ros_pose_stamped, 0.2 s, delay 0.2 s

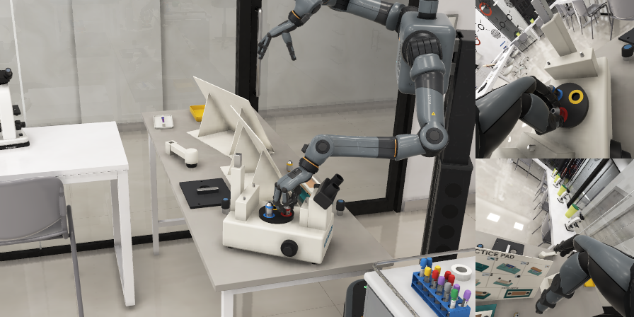R 563 67 493, 0 0 -100, 100 0 0, 96, tips 17 -13 122, 29 106 123, 6 107 125, -18 107 121. L 452 555 138, -1 -2 -100, -82 -57 1, 16, tips 18 -30 123, 25 -63 125, 6 -63 124, -13 -40 64. Base. Camera 278 2343 1059, 17 -90 -39, -98 -19 2
right_pose: {position: {x: 0.5627, y: 0.0675, z: 0.4927}, orientation: {x: -0.707, y: -0.707, z: 0.000, w: 0.000}}
right_gripper: {position: 0.0960}
right_thumb: {thumb_x: 0.0168, thumb_y: -0.0128, thumb_z: 0.1219}
right_index: {index_x: 0.0291, index_y: 0.1060, index_z: 0.1235}
right_middle: {middle_x: 0.0056, middle_y: 0.1070, middle_z: 0.1246}
right_ring: {ring_x: -0.0180, ring_y: 0.1068, ring_z: 0.1211}
left_pose: {position: {x: 0.4524, y: 0.5549, z: 0.1384}, orientation: {x: 0.886, y: -0.463, z: 0.001, w: 0.008}}
left_gripper: {position: 0.0158}
left_thumb: {thumb_x: 0.0180, thumb_y: -0.0304, thumb_z: 0.1229}
left_index: {index_x: 0.0249, index_y: -0.0627, index_z: 0.1247}
left_middle: {middle_x: 0.0056, middle_y: -0.0627, middle_z: 0.1241}
left_ring: {ring_x: -0.0131, ring_y: -0.0400, ring_z: 0.0637}
base: {forward: 0.0000, left: 0.0000, turn_left: 0.000}

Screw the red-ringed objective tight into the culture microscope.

right_pose: {position: {x: 0.5628, y: 0.0678, z: 0.4928}, orientation: {x: -0.707, y: -0.707, z: 0.000, w: 0.000}}
right_thumb: {thumb_x: 0.0168, thumb_y: -0.0127, thumb_z: 0.1219}
left_pose: {position: {x: 0.4495, y: 0.5556, z: 0.1381}, orientation: {x: 0.633, y: -0.774, z: 0.006, w: 0.008}}
left_gripper: {position: 0.0002}
left_thumb: {thumb_x: 0.0181, thumb_y: -0.0420, thumb_z: 0.1199}
left_index: {index_x: 0.0239, index_y: -0.0554, index_z: 0.1228}
left_middle: {middle_x: 0.0056, middle_y: -0.0561, middle_z: 0.1220}
left_ring: {ring_x: -0.0132, ring_y: -0.0403, ring_z: 0.0594}
base: {forward: -0.0001, left: 0.0000, turn_left: 0.000}
